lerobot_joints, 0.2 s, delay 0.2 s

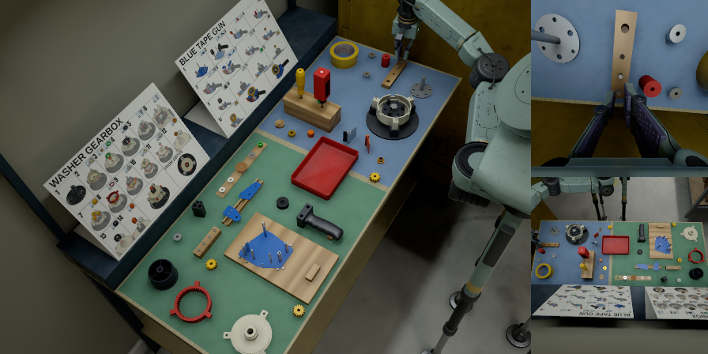R joints 78 104 -83 60 -81 103 -112, 655 -468 66, 0 0 -100, 100 10 0, 14. Torso joints 571. Base. Camera 131 943 1343, 40 -44 -80, -82 -56 -10
{"j1.pos": 78.5, "j2.pos": 104.4, "j3.pos": -82.9, "j4.pos": 59.6, "j5.pos": -80.8, "j6.pos": 103.0, "j7.pos": -112.3, "grip.pos": 12, "t1.pos": 571.2, "forward.pos": 0.0, "left.pos": 0.0, "turn_left.pos": 0.0}

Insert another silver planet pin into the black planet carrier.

{"j1.pos": 79.4, "j2.pos": 103.0, "j3.pos": -83.4, "j4.pos": 62.0, "j5.pos": -81.3, "j6.pos": 101.6, "j7.pos": -111.2, "grip.pos": 19, "t1.pos": 571.3, "forward.pos": 0.0, "left.pos": 0.2, "turn_left.pos": 0.0}
